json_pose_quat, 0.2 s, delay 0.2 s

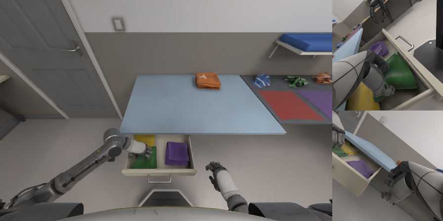R 265 -218 767, 43 6 -90, 89 12 44, 25, tips 15 30 134, 24 71 135, 6 71 136, -12 72 132. L 370 145 699, 0 0 -100, 0 100 0, 50, tips 13 -17 134, 25 -84 135, 6 -84 135, -12 -84 131. Base. Head 0 48. Camera 131 -1 1383, 67 0 -74, 0 -100 0
{"right": {"position": [0.265, -0.218, 0.767], "rotation": [0.148, 0.642, 0.733, 0.168], "gripper": 0.025, "thumb": [0.015, 0.030, 0.134], "index": [0.024, 0.071, 0.135], "middle": [0.006, 0.071, 0.136], "ring": [-0.012, 0.072, 0.132]}, "left": {"position": [0.370, 0.145, 0.699], "rotation": [0.000, -0.001, -1.000, -0.002], "gripper": 0.050, "thumb": [0.013, -0.017, 0.134], "index": [0.025, -0.084, 0.135], "middle": [0.006, -0.084, 0.135], "ring": [-0.012, -0.084, 0.131]}, "base": [0.000, 0.000, 0.000], "head": [-0.001, 0.837]}

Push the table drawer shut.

{"right": {"position": [0.258, -0.207, 0.763], "rotation": [0.160, 0.643, 0.726, 0.183]}, "left": {"position": [0.370, 0.154, 0.711], "rotation": [0.000, -0.001, -1.000, 0.003], "thumb": [0.014, -0.018, 0.134]}}
